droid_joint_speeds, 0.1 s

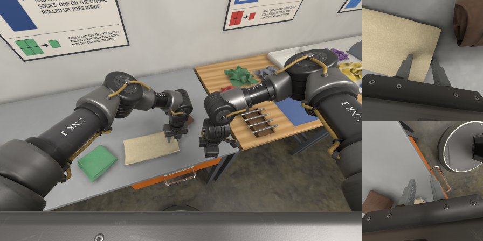R joints 85 14 -117 114 -66 -19 100, 407 -116 927, 5 0 -100, -100 3 -5, 32. L joints 77 -10 -127 58 -61 6 0, 513 39 839, -4 13 -99, 27 -95 -13, 43. Torso joints 873. Base. Head 0 54. Camera 123 0 1558, 58 0 -81, 0 -100 0

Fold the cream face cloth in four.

[0.00, 0.00, 0.00, 0.00, 0.00, 0.00, 0.00, 0.71, -0.02, 0.01, -0.01, 0.00, 0.01, -0.02, 0.00, 0.61, 0.000, 0.000, 0.000, 0.00, 0.00, 0.00]
